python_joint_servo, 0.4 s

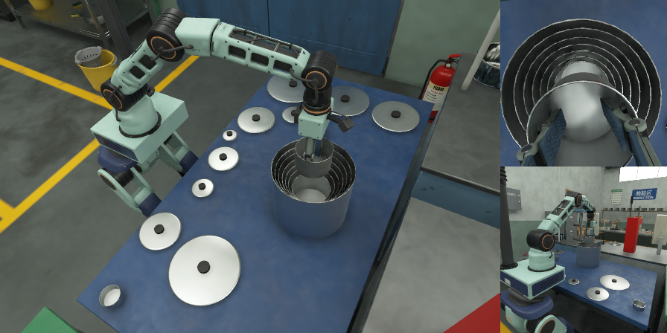R joints 0 44 13 60 -10 77 6, 649 72 258, 1 -1 -100, 11 -99 1, 54. Torso joints 330. Base. Camera 866 -507 971, -39 51 -77, 85 51 -9
arm.servo_j([0.002, 0.763, 0.235, 1.045, -0.175, 1.339, 0.096])
arm.gripper.move(0.054)
torso.move(0.330)
base.move(0.000, 0.000, 0.000)

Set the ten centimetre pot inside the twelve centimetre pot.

arm.servo_j([0.003, 0.765, 0.240, 1.058, -0.171, 1.318, 0.093])
arm.gripper.move(0.057)
